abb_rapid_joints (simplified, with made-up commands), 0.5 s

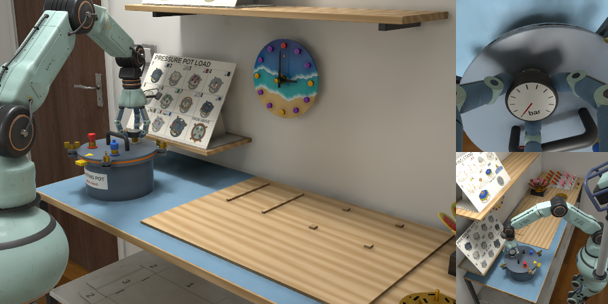R joints -24 41 76 -3 59 165, 547 241 179, 0 -1 -100, -77 -64 1, 42, tips 0 -29 146, 25 14 146, -25 16 146. Torso joints 313. Base. Camera -556 -1195 658, 70 65 -29, 68 -74 0
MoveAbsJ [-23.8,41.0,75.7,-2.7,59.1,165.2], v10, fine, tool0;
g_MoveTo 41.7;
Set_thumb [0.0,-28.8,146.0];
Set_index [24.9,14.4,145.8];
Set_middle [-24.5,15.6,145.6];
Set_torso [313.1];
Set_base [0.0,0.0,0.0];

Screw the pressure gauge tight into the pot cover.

MoveAbsJ [-23.9,41.1,75.5,-3.1,59.2,140.0], v10, fine, tool0;
g_MoveTo 51.6;
Set_thumb [0.0,-34.8,146.3];
Set_index [29.1,17.2,146.4];
Set_middle [-28.5,18.0,145.9];
Set_base [0.1,0.1,0.0];
